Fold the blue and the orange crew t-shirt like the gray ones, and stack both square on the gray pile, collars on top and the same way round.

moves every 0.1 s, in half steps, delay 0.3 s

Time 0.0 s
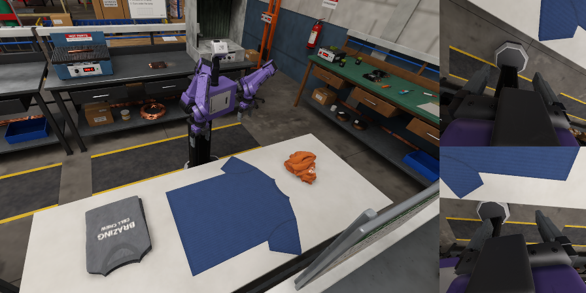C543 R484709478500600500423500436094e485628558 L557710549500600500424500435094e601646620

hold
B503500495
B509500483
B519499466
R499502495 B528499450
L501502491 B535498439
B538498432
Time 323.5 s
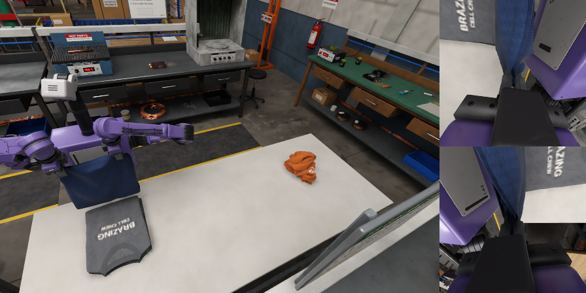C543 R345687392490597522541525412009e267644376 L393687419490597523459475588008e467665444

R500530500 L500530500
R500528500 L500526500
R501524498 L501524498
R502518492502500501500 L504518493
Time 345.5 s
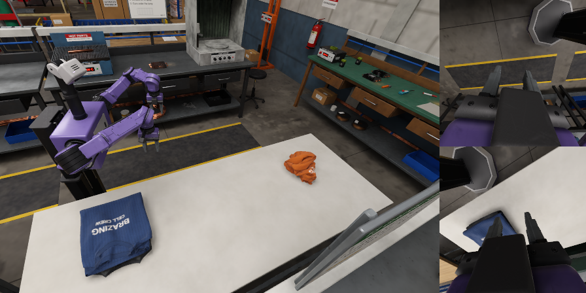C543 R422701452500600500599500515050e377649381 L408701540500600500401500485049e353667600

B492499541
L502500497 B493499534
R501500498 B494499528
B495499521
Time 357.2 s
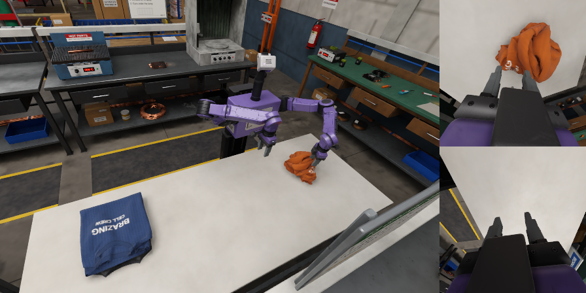C543 R573701455500600500544500410050e492650476 L662733470502598518510482598046e686675540

L507598469507520497500
L506588475505518499500
L504570482504514498500
L503546488503510499500
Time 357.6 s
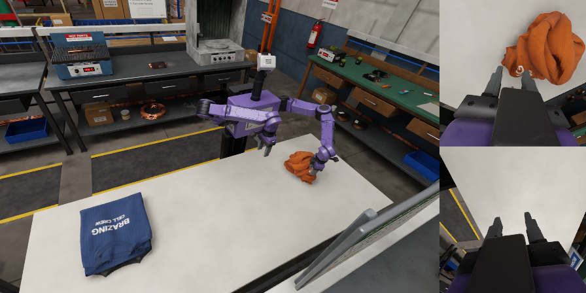C543 R573701455500600500544500410050e492649476 L663748464505597522523477595043e681681532

hold
hold
hold
hold
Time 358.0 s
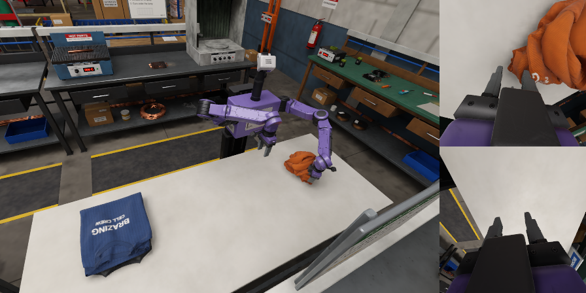C543 R573701455500600500544500410050e492650476 L664760461508597525531474592043e677687527

hold
L501504503
L500510507500500500503
L501518510
L502524513
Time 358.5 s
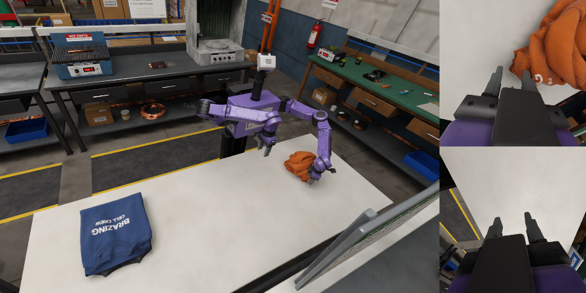C543 R573701455500600500544500410050e492650476 L664761460508597525532474591043e676688526

L503528514
L505530515
L503532514
L504532512
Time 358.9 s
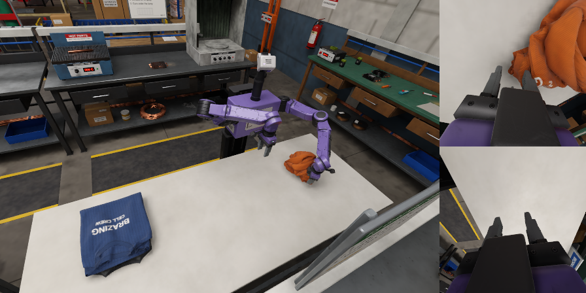C543 R573701455500600500544500410050e492650476 L664764462508597525532474591046e677689527

L503532511500500500503
L503532511500500500503
L502528508
L503524507
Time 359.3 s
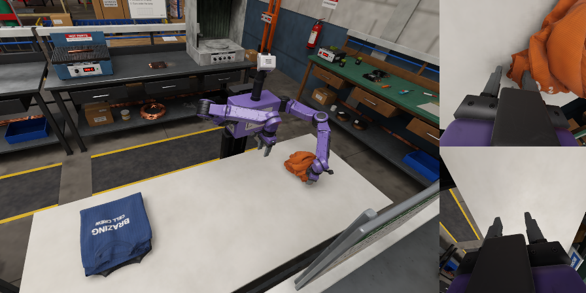C543 R573701455500600500544500410050e492650476 L665769464508597525532474591047e679691528

hold
hold
hold
L500502500
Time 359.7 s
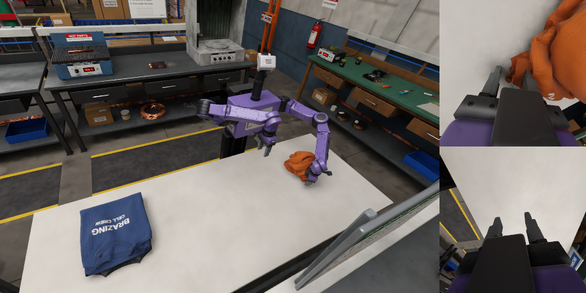C543 R573701455500600500544500410050e492650476 L665773465508597525532474591049e679693529

hold
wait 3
L500502500497500501492
L501502503492500502486
L502502504489500503500
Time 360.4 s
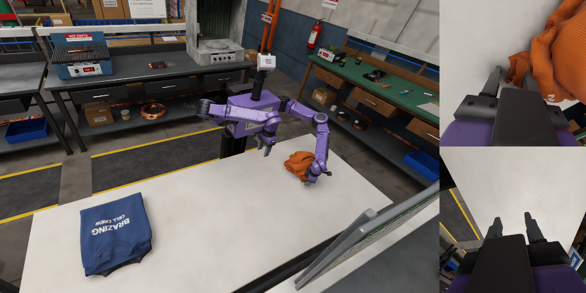C543 R573701455500600500544500410050e492650476 L665773465508597525532474591049e679694529

L501502505488500504493
L501504505488500504500
L501504505488500504493
L502504504488500504500
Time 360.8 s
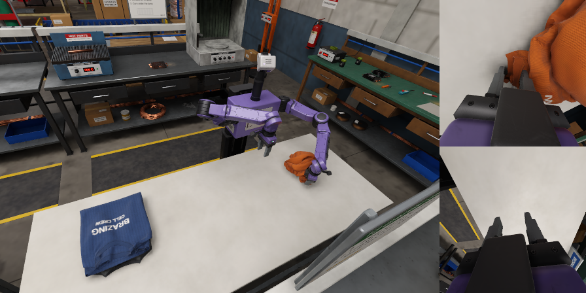C543 R573701455500600500544500410050e492650476 L665773465508597521532477592028e681694530

L502504504488500504493
L501504505490500505500
L501504505490500505492
L501506505490500505492
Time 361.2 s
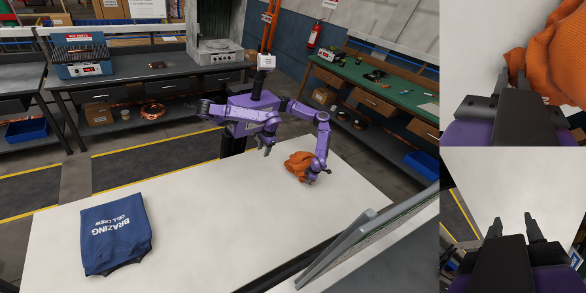C543 R572701455500600500544500410050e492650476 L665774466506599515533484593015e684694534

L501506505489500503500
L502506504492500502500
hold
hold
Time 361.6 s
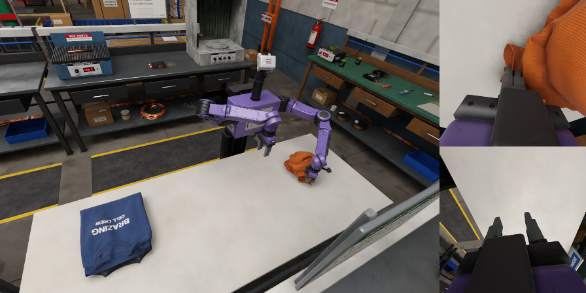C543 R572701455500600500544500410050e492650476 L666774467503600509533490594006e687695538

hold
hold
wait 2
L501490503499500502500
L499474502
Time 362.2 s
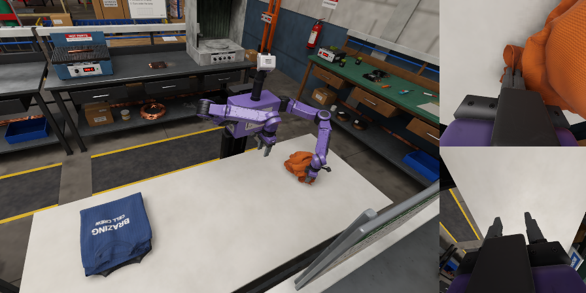C543 R572701455500600500544500410050e492650476 L666774467502600506533493594005e689695540

L499448502496500502500
L496428502493500503495
L493412503491500504500
L492408505491500504500
L492406505
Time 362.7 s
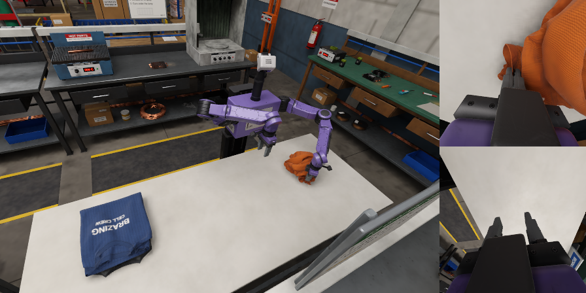C543 R573701455500600500544500410050e492650476 L666770467502600505533495594005e690694541

L492406505
L491406506
L489406510
L487406513e501464514
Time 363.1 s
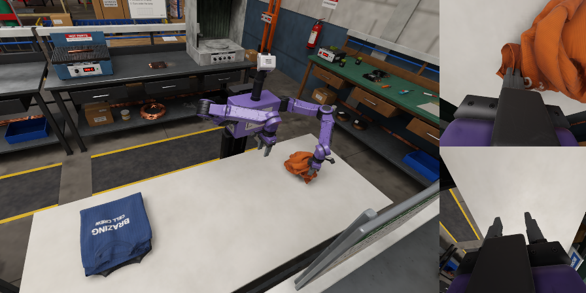C543 R573701455500600500544500410050e492650476 L665756468500600501533499594004e692688545

L486406515
L486406515
L485406517
L485408517500498500500
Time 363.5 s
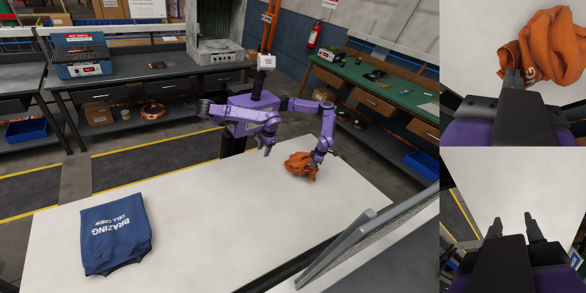C543 R573701455500600500544500410050e492650476 L663741469500600500533500594004e692682547

L484408518
L481408519
L481408519
L481408519
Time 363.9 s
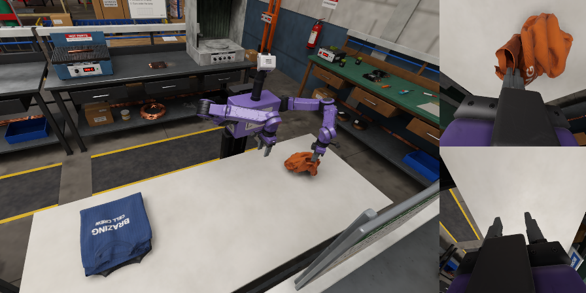C543 R573701455500600500544500410050e492649476 L661727472500600500533500594004e691676550

L481408519
L481408519
L481408519
L481408519
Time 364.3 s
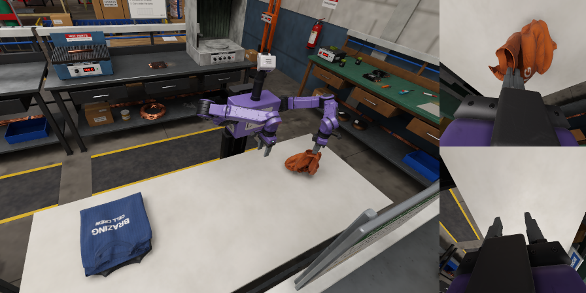C543 R573701455500600500544500410050e492649476 L658713474500600500532500595004e690669551

L481408519
L481408519
L481408519
L479408520
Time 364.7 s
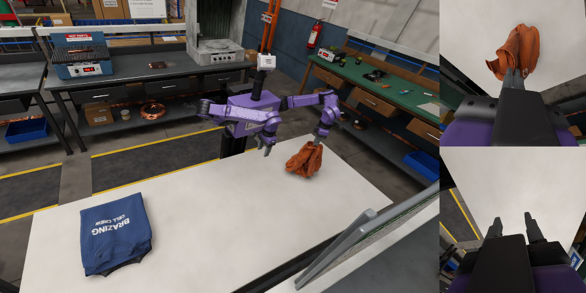C543 R573701455500600500544500410050e492649476 L655699477500600500532500595004e687663553

L479408520
L479408520
L479410520
L479410520
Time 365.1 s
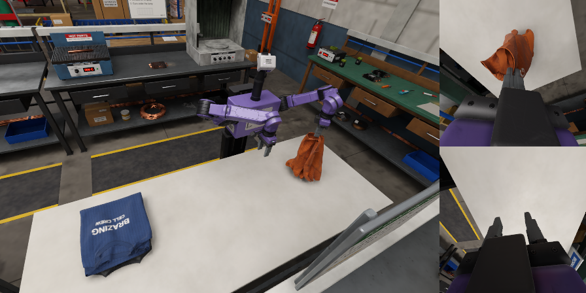C543 R573701455500600500544500410050e492649476 L652683481500600500532500595003e682654555

L476410520
L476410520
L476410520
L476410520
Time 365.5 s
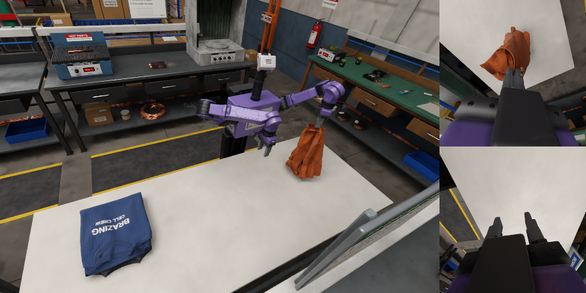C543 R573701455500600500544500410050e492649476 L649671483500600500532500595003e678648556

L475408522
L475410522
L475412522
L479422520
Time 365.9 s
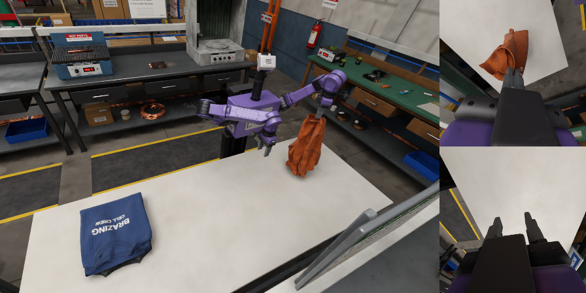C543 R573701455500600500544500410050e492649476 L646658486500600500532500595003e671641557

L483438516
L489460510
L494478506
hold
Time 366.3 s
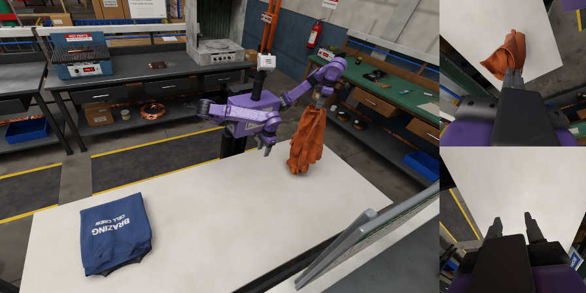C543 R573701455500600500544500410050e492649476 L642645489500600500532500595003e660633559

hold
hold
hold
hold
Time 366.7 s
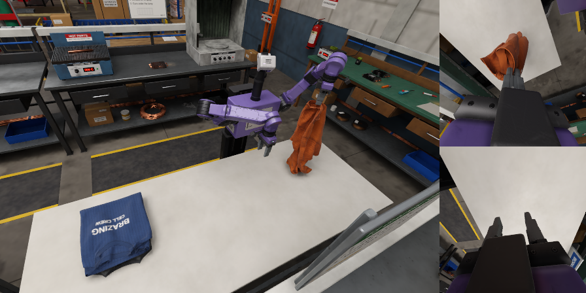C543 R573701455500600500544500410050e492649476 L641641490500600500532500595003e655630560

hold
hold
hold
hold
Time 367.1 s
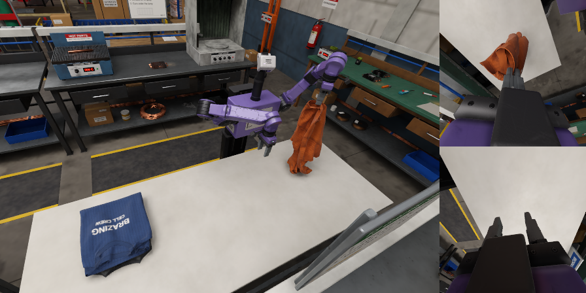C543 R573701455500600500544500410050e492649476 L641641490500600500532500595003e655630560

hold
hold
hold
hold
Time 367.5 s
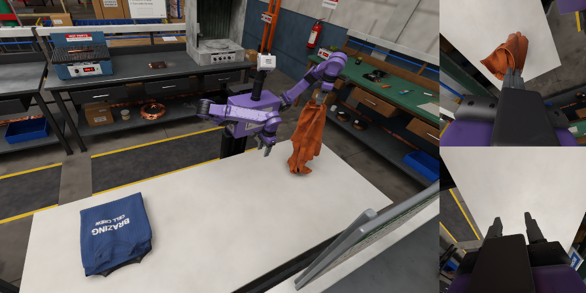C543 R573701455500600500544500410050e492649476 L641641490500600500532500595003e655630560

hold
hold
hold
hold
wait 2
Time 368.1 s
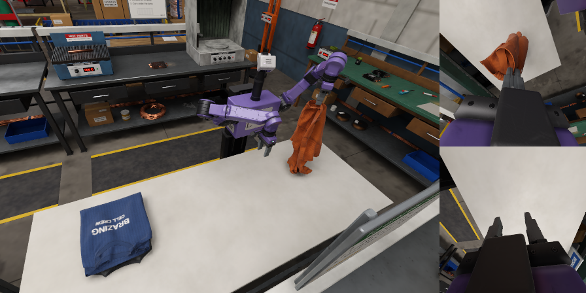C543 R573701455500600500544500410050e492649476 L641641490500600500532500595003e655630560

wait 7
R500500500503506499500 L500498500498500499500
R499502502505514496500 L500498500498498499500
R501504503511524493500 L500498500498494499500
R501506503513532489500 L500498500498492499500e497498505
R501506503516538489500 L500496500497490498500e496498507
R502506504517540487500 L500496500497490498500
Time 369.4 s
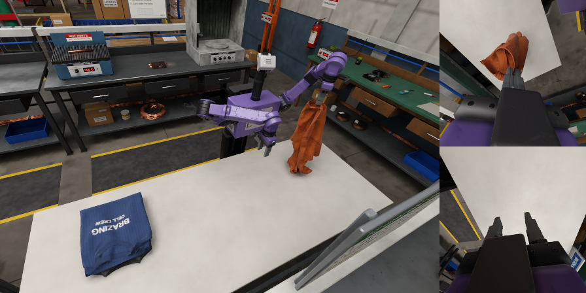C543 R573701455500600501542501409050e491649476 L641641490500600500532500595003e655630560

R502506504519542488500 L499496502497490498500
R504508505519542488500 L499496502497490498500
R504508505519542488500 L500496500497490501500
R504508505517542487500 L500496500497490501500
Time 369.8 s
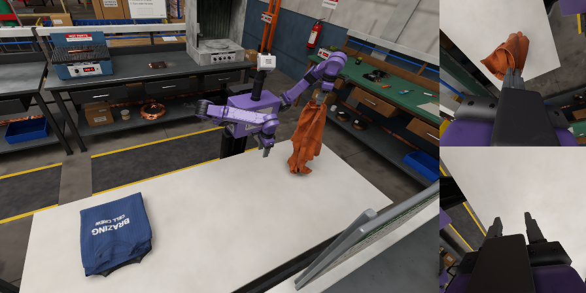C543 R573702455507599508525506403050e489651477 L641641490501600499528501596003e655630561

R504506505517542487500 L500496500497490501500
R504506505517542487500 L499496502497488498500
R506506506519542488500e471522501 L499496502497488498500
R506506506520542486500 L499496502497488498500
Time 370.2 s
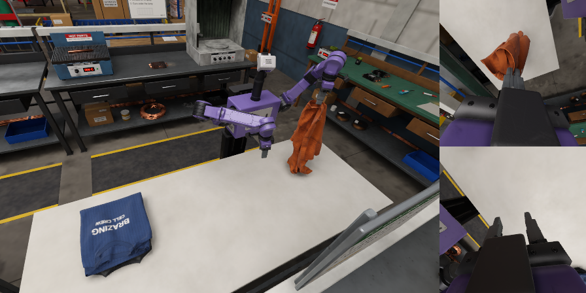C543 R573703456516598515504515401050e486652477 L641640490501600497523502597003e655630561

R506506506520542486500 L502496501497490498500
R507506504517542487500 L500496500498490499500
R507506504517542487500 L500496500498490499500
R507506504517540487500 L499494502497490498500
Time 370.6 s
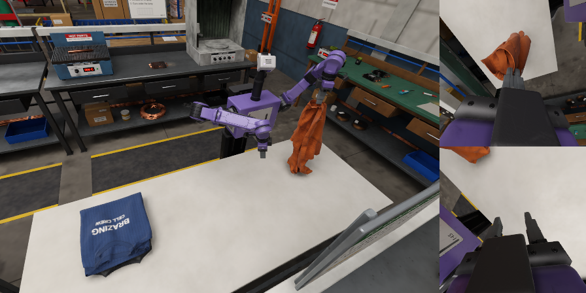C543 R574704457526594520483524404050e482655478 L641640490502600496517504598003e656630561

R508506507519540488500 L499494502497490498500
R509506505521540489500 L500494500496490500500
R509506505525538490500 L500496500497488501500
R510506503530534493500 L500496500497488501500
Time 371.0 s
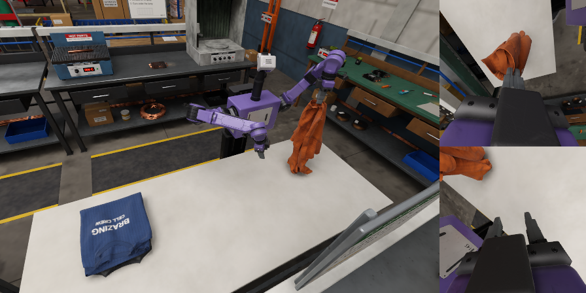C543 R575705457537590521465535413050e478658479 L641639490503600495512505599003e656630561

R510506503535532493500 L500496500498488499500
R511506505536530494500 L500496500497490498500
R511506505536530494500 L500496500497490498500
R512506507536530494500 L499496502496490500500
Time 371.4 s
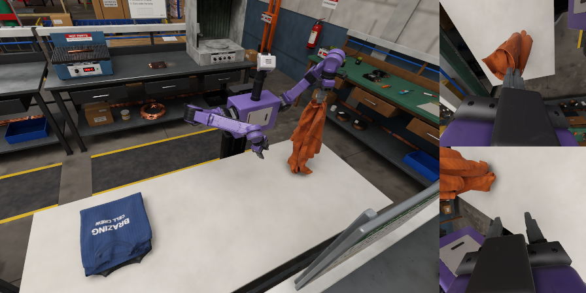C543 R577706458547585524451547427050e474661480 L641638490503600493506507600003e656631562

R515506507536530494500 L499496502497490501500
R514506508536530494500 L502496501497490501500
R515506507536530494500 L502496501497490501500
R515506507536528494500 L500496500496488500500
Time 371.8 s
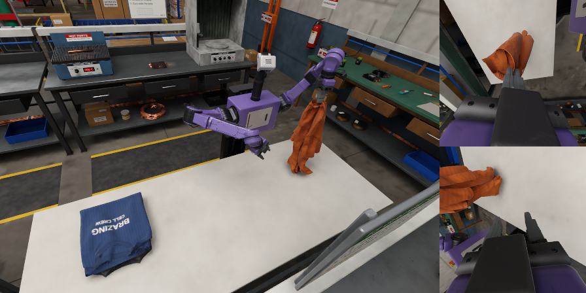C543 R578707459554578531442561446050e474663479 L641638490504600492501508600003e656631562

R515506507536528494500 L500496500497488498500
R516506508536530494500 L500494500497488498500
R515506509536530494500e487526499 L500494500497490501500
R515504509536530494500e484528500 L499494502497490501500
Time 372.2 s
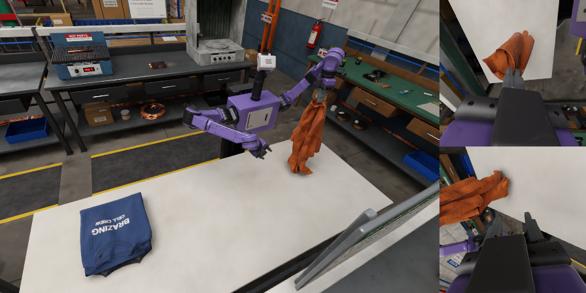C543 R581708460561570537437571469050e472665478 L641637490504599490495510599003e657631562

R515504509536530494500 L499496502497490501500
R516502508536530494500 L500496500497490501500
R516504508536530494500 L502496501497488501500
R515502507536528494500 L502496501496488500500
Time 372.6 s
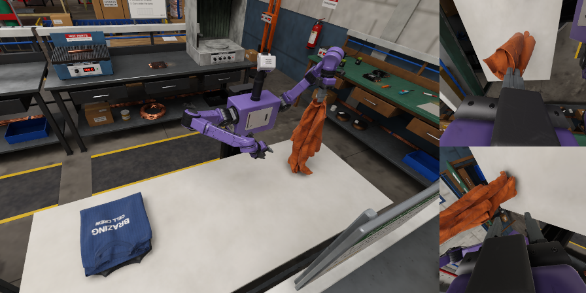C543 R583709461569561539436577493050e471668478 L641637490505599489490512599003e657631562

R515500507538524495500 L502496501497488498500
R514500508542518497500 L499496502497490498500
R515500507543514498500 L499496502498490499500
R513500506546510498500 L500496500497490501500
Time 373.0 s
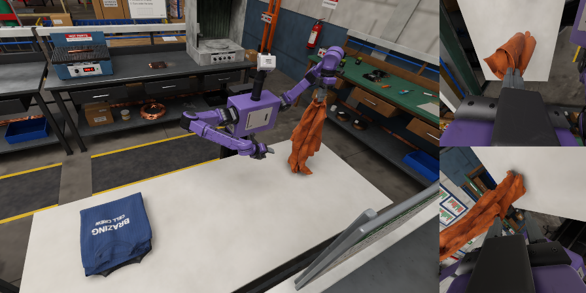C543 R586710462578550538440577521050e468673479 L641636490506599487483513598003e658631563

R513500506546510498500 L500496500497490501500
R515500507548508499500 L500494500497490501500
R515500507548508499500 L499494502496490500500
R515498507546508498500 L499494502496490500500
